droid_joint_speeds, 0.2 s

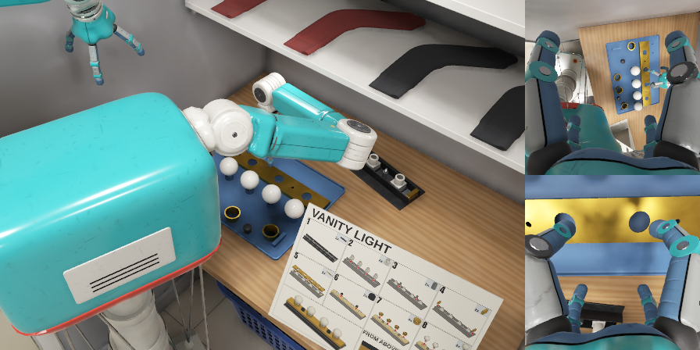R joints -25 64 11 118 63 -88 40, 232 -524 74, 0 -1 -100, 89 -45 0, 100, tips 0 -57 123, 56 0 123, 0 57 123, -57 0 124. L joints 155 22 -92 88 136 -67 -122, 272 -140 510, 32 -19 -93, 78 -50 37, 126, tips 0 73 123, 73 0 123, 0 -73 123, -73 0 123. Torso joints 557. Base. Camera -698 70 1157, 58 -36 -73, -51 -86 2

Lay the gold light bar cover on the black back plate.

[-0.32, -0.06, 0.12, 0.37, -0.05, 0.02, 0.11, 0.20, 0.000, 0.000, 0.000, 0.000, 0.000, 0.000, 0.000, 0.000, 0.000, 0.000, 0.000, 0.000, 0.00, -0.01, 0.00, -0.01, 0.00, 0.00, 0.00, 0.00, 0.000, 0.000, 0.000, 0.000, 0.000, 0.000, 0.000, 0.000, 0.000, 0.000, 0.000, 0.000, 0.000, 0.000, 0.000, 0.00]
